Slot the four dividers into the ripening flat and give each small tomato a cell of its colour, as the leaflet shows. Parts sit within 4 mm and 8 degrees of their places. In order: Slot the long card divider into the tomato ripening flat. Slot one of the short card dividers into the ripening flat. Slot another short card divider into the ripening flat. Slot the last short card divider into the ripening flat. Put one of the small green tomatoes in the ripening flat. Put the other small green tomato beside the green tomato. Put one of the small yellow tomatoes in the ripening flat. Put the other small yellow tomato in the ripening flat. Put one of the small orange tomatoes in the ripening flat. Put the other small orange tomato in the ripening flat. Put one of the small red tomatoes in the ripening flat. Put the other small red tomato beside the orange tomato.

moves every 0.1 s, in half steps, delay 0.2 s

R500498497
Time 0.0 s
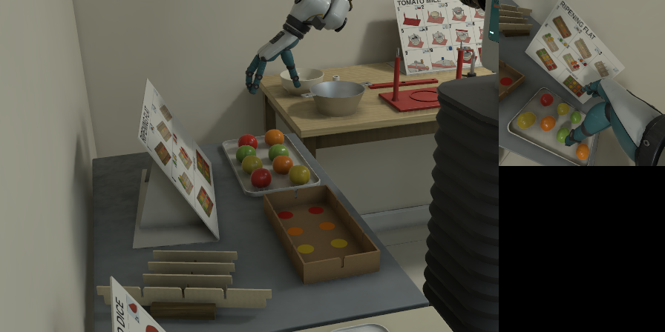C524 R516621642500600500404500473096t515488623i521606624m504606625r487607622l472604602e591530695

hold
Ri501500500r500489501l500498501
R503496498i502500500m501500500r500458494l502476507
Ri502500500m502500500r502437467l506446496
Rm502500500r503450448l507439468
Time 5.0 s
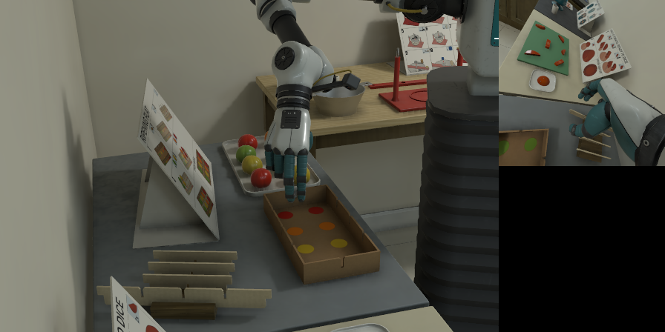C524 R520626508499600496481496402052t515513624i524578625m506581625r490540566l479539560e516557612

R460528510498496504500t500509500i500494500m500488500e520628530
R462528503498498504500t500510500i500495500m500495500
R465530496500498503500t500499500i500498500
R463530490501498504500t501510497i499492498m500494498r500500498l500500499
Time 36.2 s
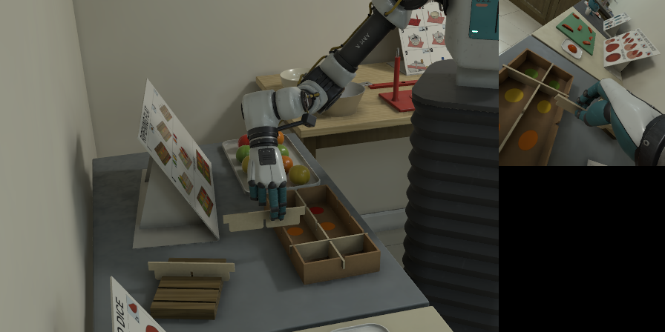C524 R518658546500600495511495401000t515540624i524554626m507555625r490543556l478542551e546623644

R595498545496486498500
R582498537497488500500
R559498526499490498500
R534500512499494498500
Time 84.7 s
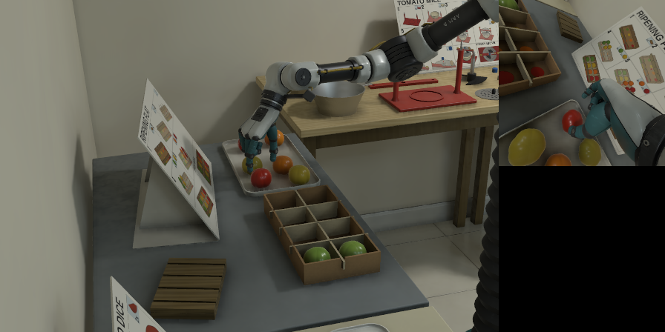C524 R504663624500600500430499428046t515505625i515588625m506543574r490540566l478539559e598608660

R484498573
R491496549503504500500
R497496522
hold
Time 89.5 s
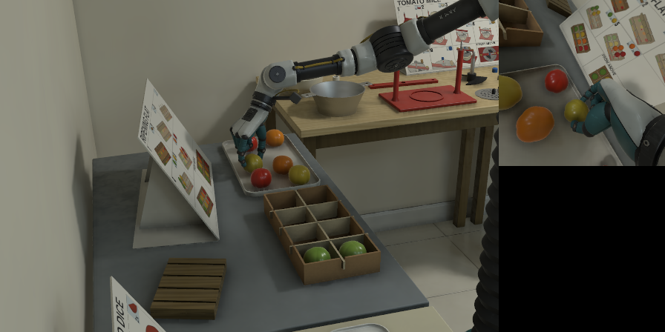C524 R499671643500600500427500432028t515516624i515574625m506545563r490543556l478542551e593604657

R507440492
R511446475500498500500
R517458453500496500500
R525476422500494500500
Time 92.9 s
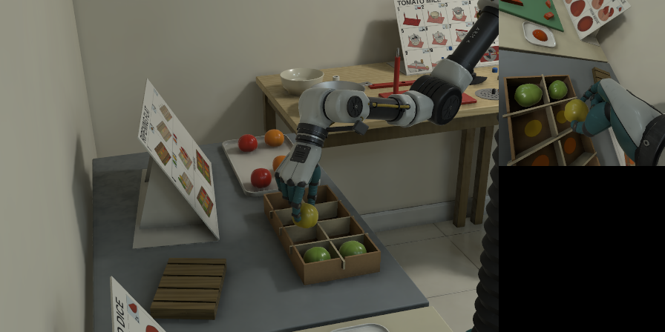C524 R527658544500600500447500415028t515516624i515574625m506545563r490543556l478542551e607621602

R504508499
R504522499
R504536499
R502542499500498503500
R503546500
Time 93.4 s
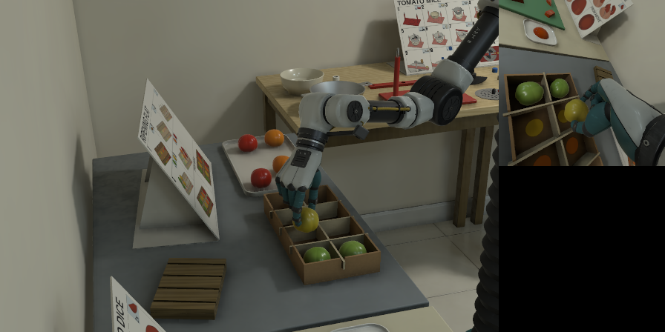C524 R527663544500600500447500415028t515516624i515574625m506545563r490543556l478542551e608621602

R503542500
R504530499
R504518499t500508499i501492499
Rt500503500i500497500
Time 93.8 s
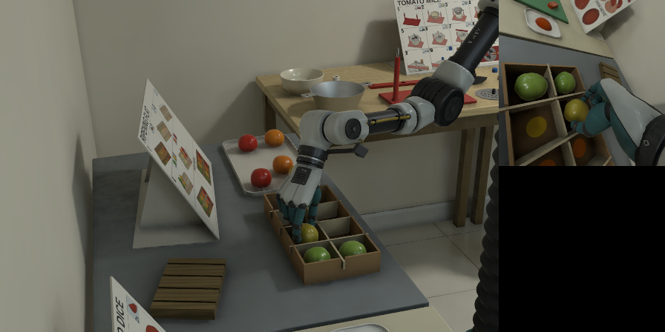C524 R527672544499600500448500415028t515516624i515574625m506545563r490543556l478542551e609622602

Rt500499500i500501500
Rt500497500i500503500
Rt500497500i500503500
hold
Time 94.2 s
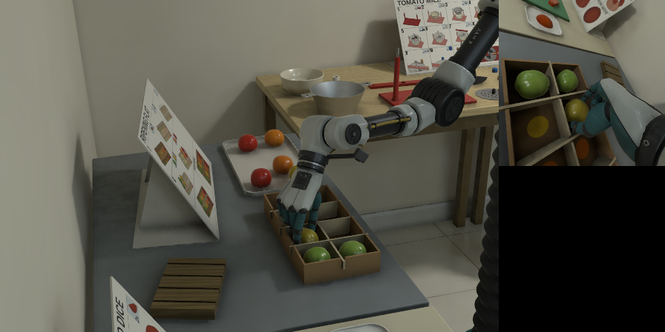C524 R527673544499600500448500415031t515515624i515576625m506545563r490543556l478542551e609622602

Ri500502500m500499502r500499502l500499501
Rm500499506r500497503l500499504
Rt500501500m500498507r500497505l501498506
Ri500501500m500499507r500499506
Rm500500506l500500502
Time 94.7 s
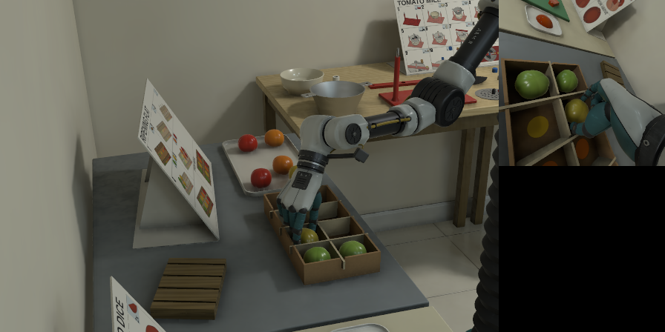C524 R527673544499600500448500415034t515513625i515579625m506543567r490541558l478541553e609622602

Rm500501504r500499503l500500502
Rr500500502
Rr500500502
R503494500l500500501
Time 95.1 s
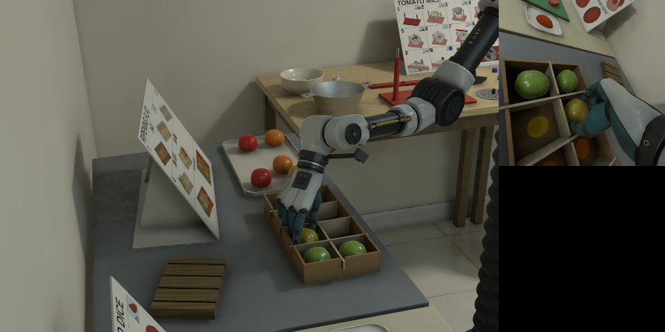C524 R527673544499600500448500415033t515513625i515580625m506543574r490540564l478539558e609622602

R503490500
R503480500l501500501
R503466500
R502456503
R503450510
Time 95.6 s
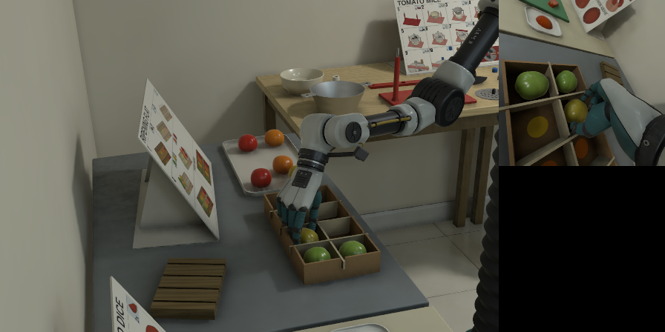C524 R527671544499600500448500415033t515514625i515580625m506543574r490540565l479539559e609622602

R504456532500496500500t500492500i500509500
R504468556500490500500r500500501
R505484581500486497500
R507494597500486497500
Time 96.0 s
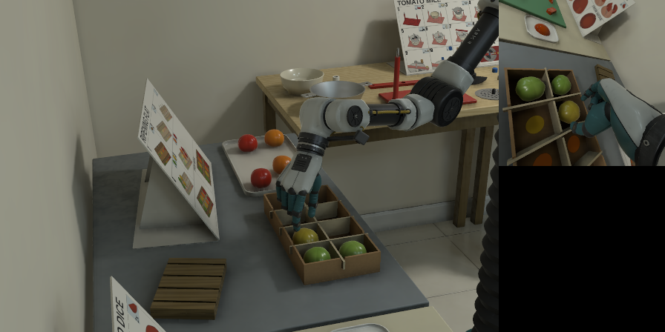C524 R527662548499600500449499414039t515510625i515585625m506543574r490540566l479539559e608623609

R506498607500484500500
R508500608500484500500
R508500608499484498500
R508500608499484498500
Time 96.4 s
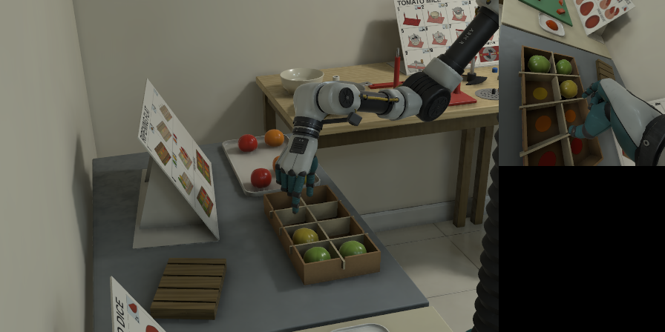C524 R528662569499600500459500409045t515505624i515589625m506543574r490540566l479539559e606625630

R508500608500482500500
R506500607500482500500
R506500607500484500500
R506500607500484497500
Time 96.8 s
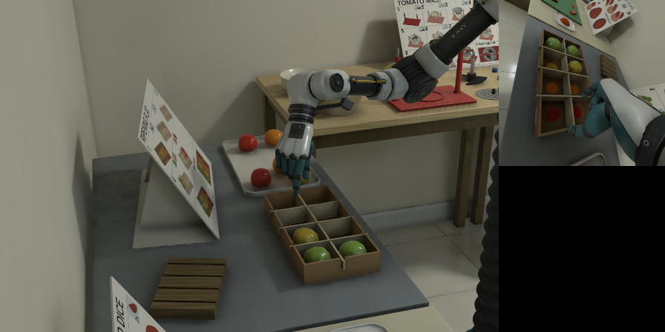C524 R529662591499600500471500404045t515505624i515589625m506543574r490540566l479539559e604618654

R507500604500484497500
R505500601500484500500
R504500584500488500500
R504498559500492500500
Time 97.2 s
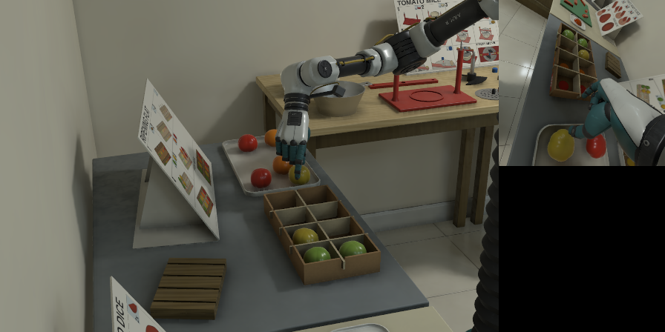C524 R529663614500600500482500402045t515505624i515589625m506543574r490540566l479539559e603604672

R505496534499494498500
hold
hold
R502498499
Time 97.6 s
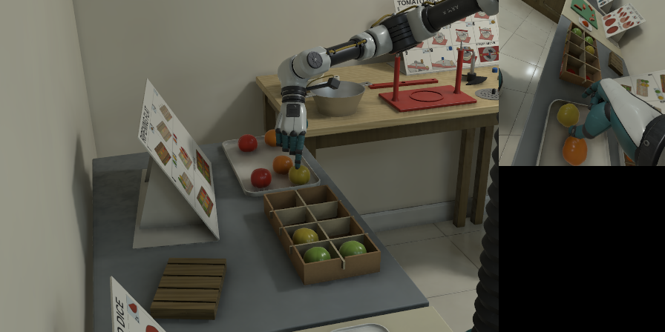C524 R530663625500600499488499401045t515505624i515589625m506543574r490540566l479539559e603598677

R502498499
Rt500503500i500496500
R503508498503500500500t500504500i500495500r500500499
R505520496t500503500i500497500r500500499
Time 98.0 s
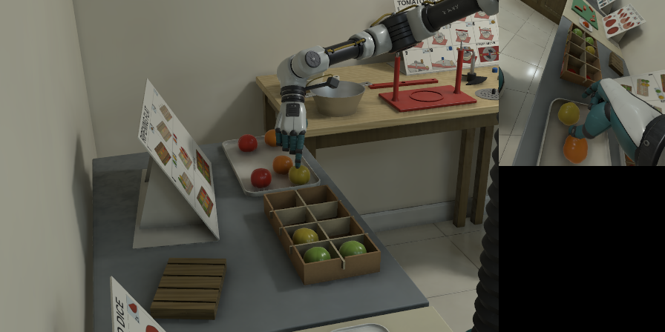C524 R530663625500600499488499401045t515506624i515589625m506543574r490540566l479539559e603598677

R505532496t500503500i500496500
R503540498t501500500i500501500r500500501
R502534499t500499500i500501500
R502522499t500499500
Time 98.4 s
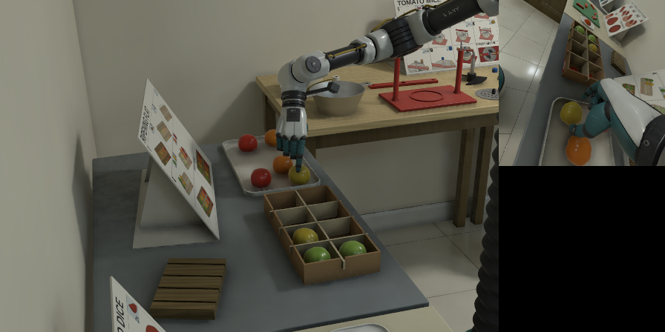C524 R530669625500600501488501401039t515509625i515583625m506543574r490540566l479539559e604604673

hold
hold
R502496499
Rt500504500i500495500
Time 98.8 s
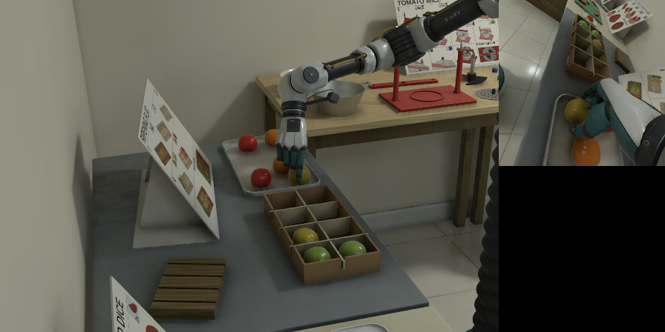C524 R530674625500600500488501401040t515509625i515585625m506543574r490540567l479539559e604606671

hold
Rt500504500i500495500
Rt500504500i500495500
Ri500495500
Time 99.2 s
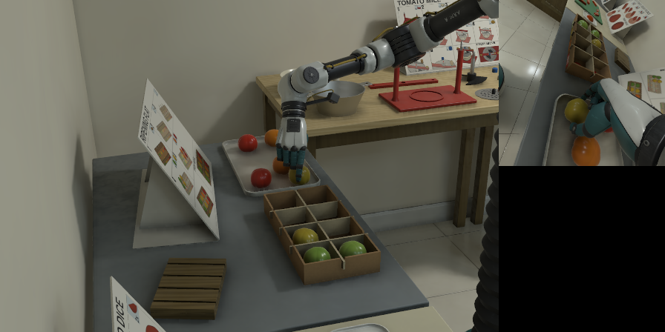C524 R530674625500600501488501401034t515513625i515580625m506543574r490540567l479539559e604606671

Rt500503500i500499500
Rt500502500i500497500r500500499
Rt501506499i501493499m500500498r500500498l500500499
Rt501511499i502488499m500500497r500500497l500500497
Rm500500497r500500497
Rt501513498i501488498m500500497r500500497l501500498
Ri501488498m500500497r500500497l501501498
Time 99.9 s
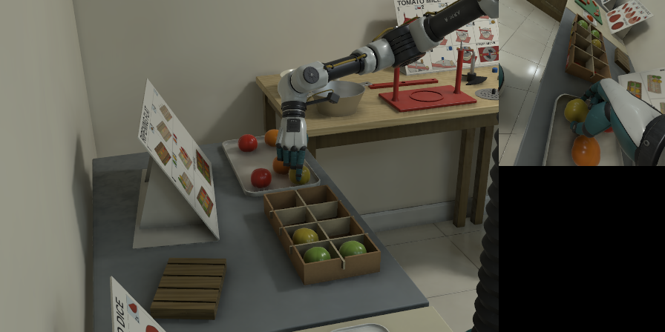C524 R530674625500600501488501401030t515515624i515576625m506544572r490540564l479540557e604606671

Rm500500497r500500497l501501498
Ri501488498m500500497r500500497l500500498
Rm500500497r500500497l500500498
hold
R503492500m500500497r500501498l500501498
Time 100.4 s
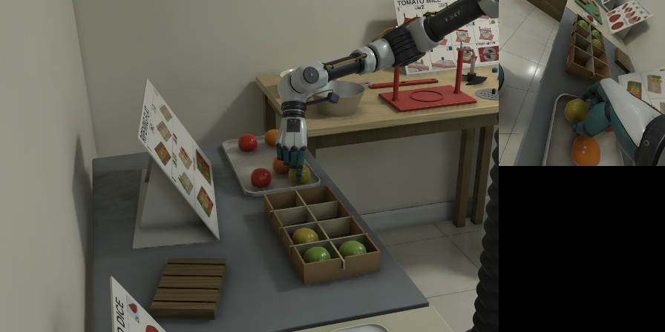C524 R530674625500600501488501401028t515516624i515575625m506544567r490540560l479540554e604606671

R503484500
R502472499
R503460498m500501499r499501499l500501499
R503446498
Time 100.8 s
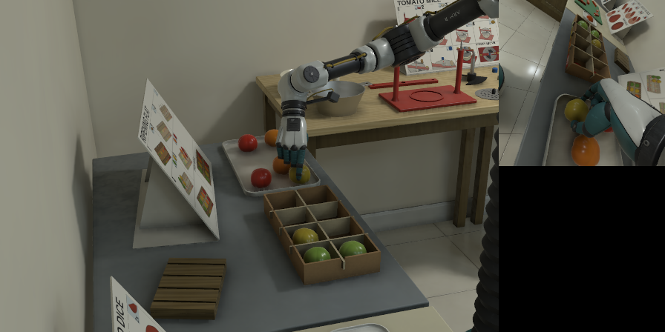C524 R530672625500600501488501401028t515516624i515575625m506544564r491541558l479541552e604604673

R502440493
R507448475500504500500r500501499
R513460453500508500500
R519476424500512500500
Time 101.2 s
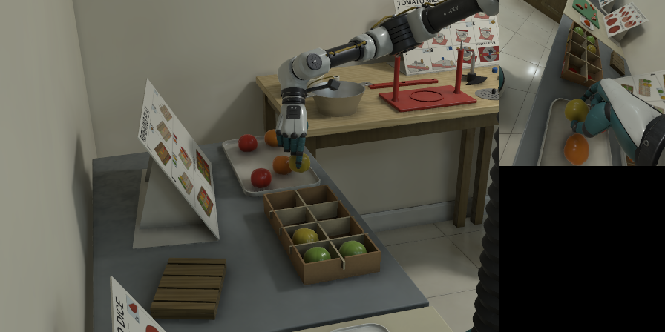C524 R530662624500600501488501401029t515516624i515575625m506545563r490541557l478542551e603597678

R521488403500516500500
R522496392500518500500
R523496389498518501500
R524498388498516501500
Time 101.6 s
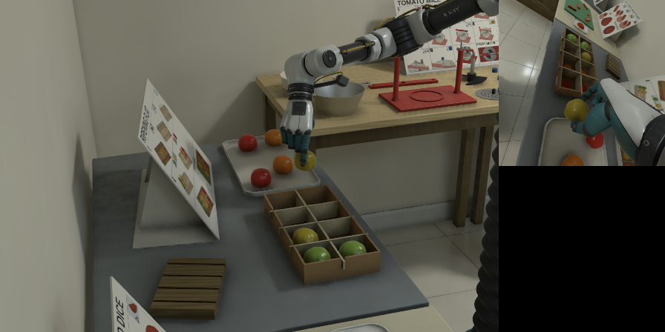C524 R533658608500600501478501402029t515516624i515575625m506545563r490542556l478542551e605608671

R524498388500516500500
R524496388500518500500
R524496391501518502500
R522496392501518502500
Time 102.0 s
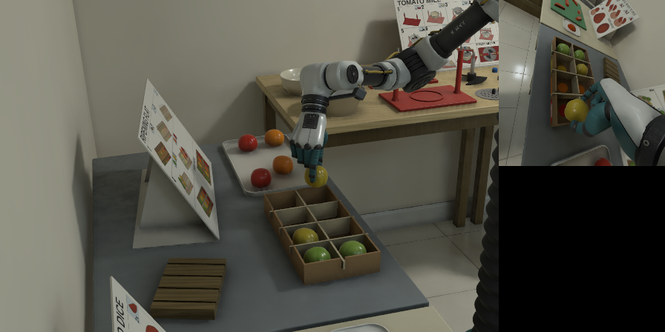C524 R538658585501600500466500406029t515516624i515575625m506545563r490542556l478542551e610624649

R522498392501518502500
R522496395498518501500
R522496405500514503500
R517496425501512502500
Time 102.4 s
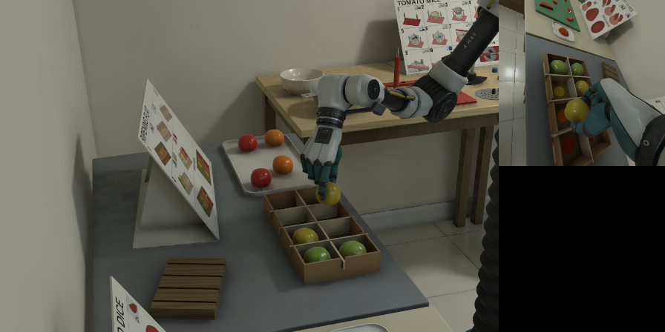C524 R543659562501600500454501411029t515516624i515575625m506545563r490542556l478542551e617632622

R512496452501508502500
R506496478
hold
R503496500
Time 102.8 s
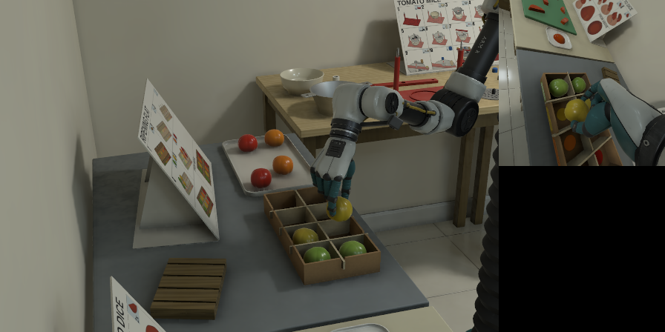C524 R546658548500600500448500415029t515516624i515575625m506545563r490542556l478542551e622632609

hold
hold
R504508499
R504522502
